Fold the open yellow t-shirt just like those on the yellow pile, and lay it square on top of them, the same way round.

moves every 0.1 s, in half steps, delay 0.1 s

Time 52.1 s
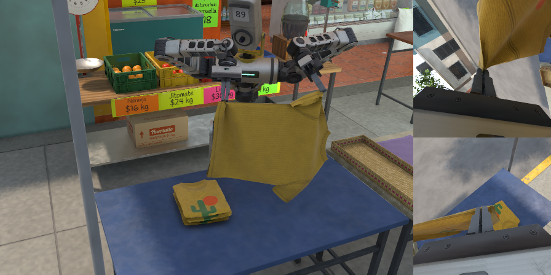C530 R515659594495571430401503510003e454632662 L603643587536548420548563561003e642620673

R500498498498500500500
hold
hold
hold
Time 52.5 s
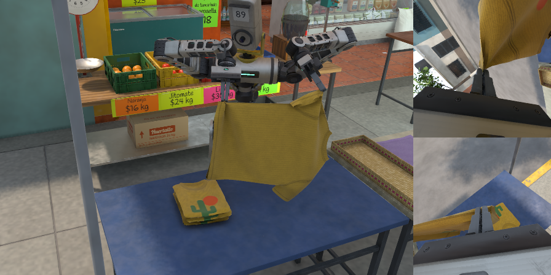C530 R515658593495570429400502509003e454633662 L603643587538548421546564561003e641619673

hold
hold
hold
hold
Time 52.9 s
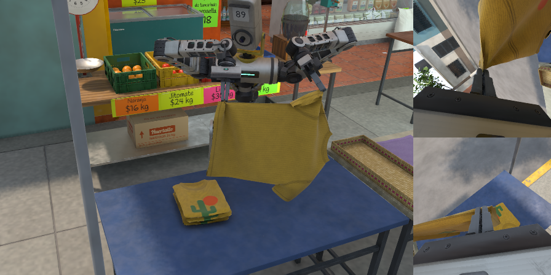C530 R515658593495570429400502509003e454633662 L603643587538548421546564561003e641619673

B500500501
B500500504
B500500508
B500500511
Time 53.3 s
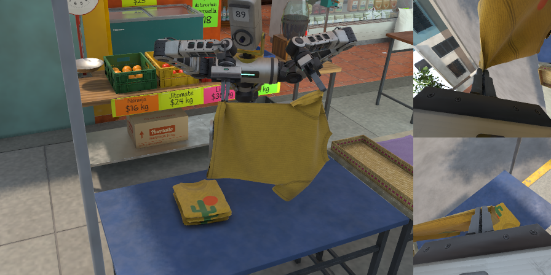C530 R516658593496570429400502509003e454633662 L604643588538548421546564561003e641619673

B500500513
B500500515
B500500516
B500500514
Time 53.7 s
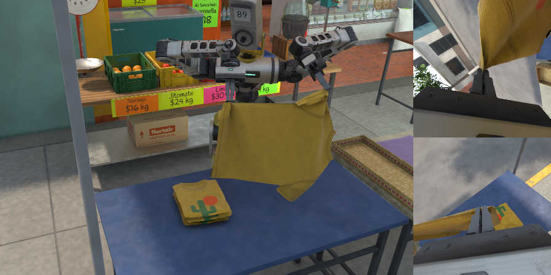C530 R521658592498570429400502505003e457633658 L609643590541548423544564563003e643619677

B500500512
B500500509
B500500505
hold
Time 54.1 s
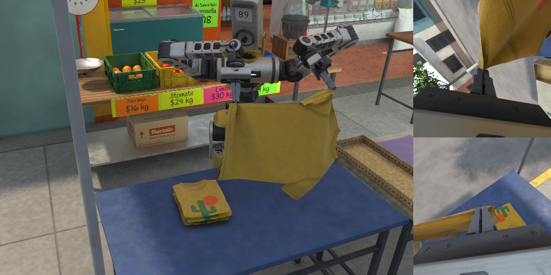C530 R526658591501570429400502501003e459633655 L614643592544548424541564565003e645619680

hold
hold
hold
hold
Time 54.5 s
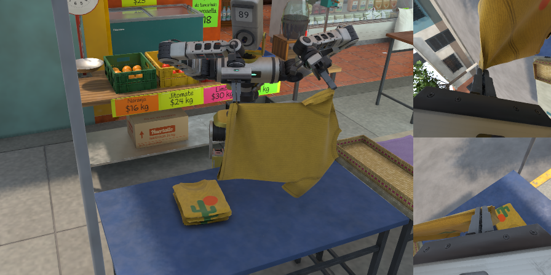C530 R526658591501570429400502501003e459633655 L614643592544548424541564565003e645619681

hold
hold
hold
hold
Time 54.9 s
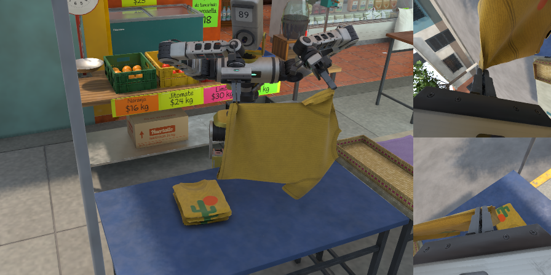C530 R526658591501570429400502501003e459633655 L614643592544548424541564565003e645619681

hold
hold
hold
hold
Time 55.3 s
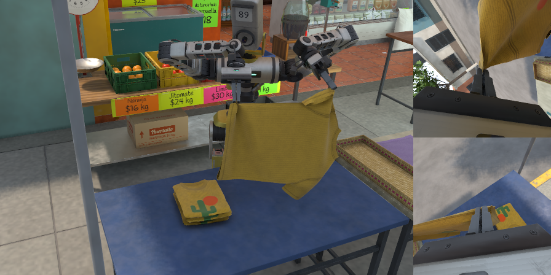C530 R526658591501570429400502501003e459633655 L614643592544548424541564565003e645619681

hold
hold
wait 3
B493500500
B481500500
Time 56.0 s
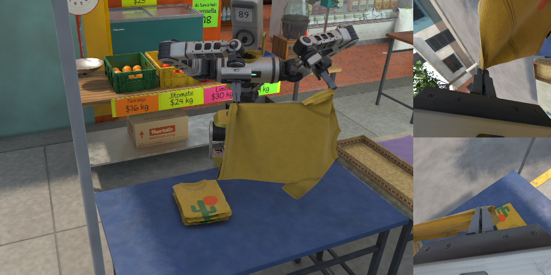C530 R526659591501571429400502501003e459633656 L614644593544548424541564565003e645619681

B474500500
B478500500
hold
B499500501
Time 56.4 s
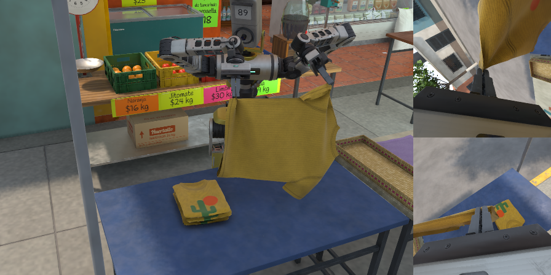C530 R526658601501570429400502501003e459633664 L614643603544548424541564564003e645619690

hold
hold
hold
hold
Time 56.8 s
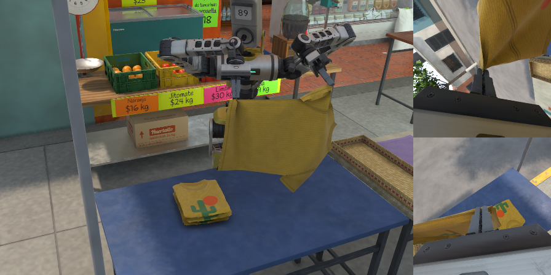C530 R526658600501570429400502501003e459633663 L614643602544548424541564565003e645619690

hold
hold
hold
hold
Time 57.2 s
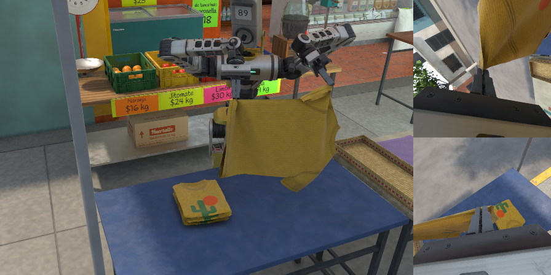C530 R526658599501570429400502501003e459633663 L614643601544548424541564565003e645619690

hold
hold
hold
hold
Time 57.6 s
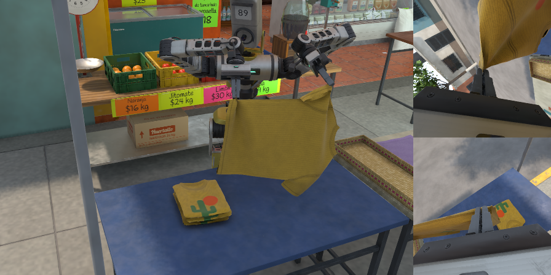C530 R526658600501570429400502501003e459633663 L614643601544548424541564565003e645619690

hold
hold
hold
hold
